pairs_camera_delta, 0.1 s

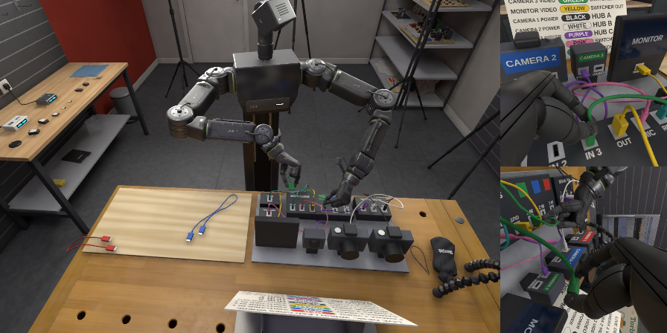R 147 63 965, 3 100 1, 100 -3 -2, 8, tips 17 23 104, 21 50 106, 5 38 52, -8 36 47, -18 35 43. L 293 142 1060, -62 55 56, 8 -67 74, 0, tips 12 -31 105, 16 -39 104, 5 -38 53, -9 -36 47, -18 -35 42. Base. Camera 925, -4 -73 -68

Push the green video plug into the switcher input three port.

R: position x=+1 y=+2 z=-1 rotation rx=+0.2 ry=-0.1 rz=+0.1 grip=-8 thumb thumb_x=+0 thumb_y=+19 thumb_z=-6 index index_x=-4 index_y=-20 index_z=-9 middle middle_x=+0 middle_y=+0 middle_z=+0 ring ring_x=+0 ring_y=-1 ring_z=+0 little little_x=+0 little_y=+0 little_z=+0 | L: position x=+0 y=+9 z=+10 rotation rx=+0.5 ry=+0.3 rz=-0.3 thumb thumb_x=+1 thumb_y=-14 thumb_z=-5 index index_x=+1 index_y=+11 index_z=-5 middle middle_x=+0 middle_y=+1 middle_z=+0 ring ring_x=+0 ring_y=+0 ring_z=+0 little little_x=+0 little_y=+0 little_z=+0 | base forward=+0 left=+0 turn_left=+0.0
